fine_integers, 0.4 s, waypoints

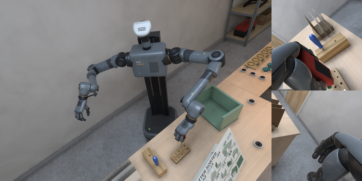R 552 -426 324, 12 -3 -99, 95 -27 12, 31, tips 17 23 123, 26 70 124, 6 70 124, -15 71 121. L 605 246 234, 0 0 -100, -72 69 0, 36, tips 17 -22 123, 26 -72 125, 6 -76 125, -14 -66 121. Base. Camera 1126 233 1187, -67 -26 -69, -17 96 -20
55185,-42559,32423,24311,18359,1155,3055,1681,2323,12340,2565,7031,12443,560,7026,12426,-1469,7060,12120,60522,24589,23442,-12365,28864,21,3610,1724,-2181,12322,2584,-7239,12482,560,-7641,12466,-1429,-6616,12135,0,0,0

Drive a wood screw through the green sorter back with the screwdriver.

55148,-42578,32439,24311,18359,1155,3055,1681,2323,12340,2565,7031,12443,560,7026,12426,-1469,7060,12120,60499,24591,22986,-12365,28864,21,2110,2393,-6591,10314,2291,-3914,11186,560,-5688,11841,-1429,-6616,12135,0,0,0
